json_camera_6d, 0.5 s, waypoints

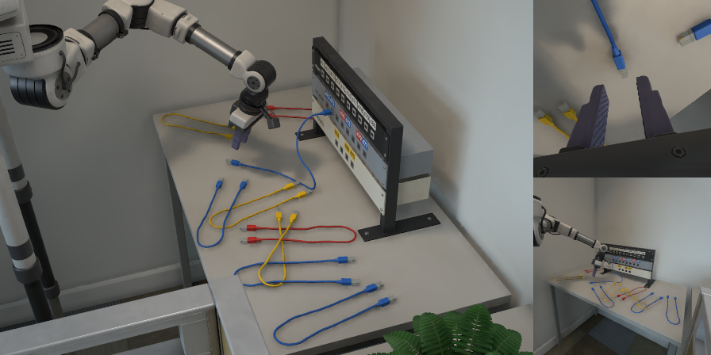R -72 -97 1902, -25 68 69, -50 51 -70, 28. Base. Camera 1111, -4 -81 -58
{"arm": {"position": [-0.072, -0.097, 1.902], "rotation": [0.828, 0.519, -0.214, -0.502, 0.514, -0.696], "gripper": 0.028}, "base": [0.000, 0.000, 0.000]}

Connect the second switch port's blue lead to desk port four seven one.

{"arm": {"position": [-0.077, -0.042, 1.950], "rotation": [0.741, 0.671, 0.014, -0.459, 0.521, -0.720], "gripper": 0.028}, "base": [0.000, 0.000, 0.000]}
